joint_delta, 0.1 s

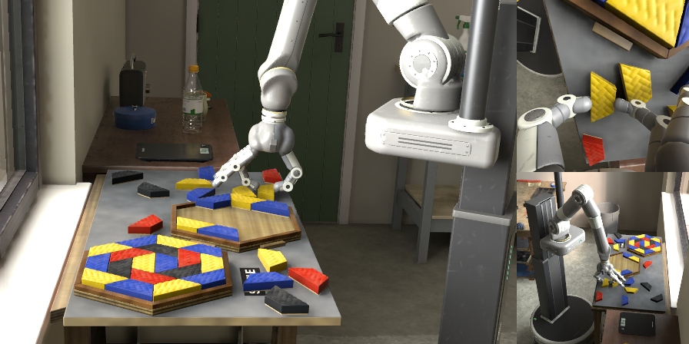R joints 11 35 14 135 -44 12 16, 435 24 866, 5 2 -100, 93 36 5, 34, tips 0 -30 158, 30 125 157, 0 27 160, -30 125 157. Torso joints 836. Base. Camera -270 1809 1465, 36 -89 -28, -92 -39 5

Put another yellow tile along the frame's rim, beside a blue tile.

R499500499500500500501497t500500499i500493506m500498500r500493506
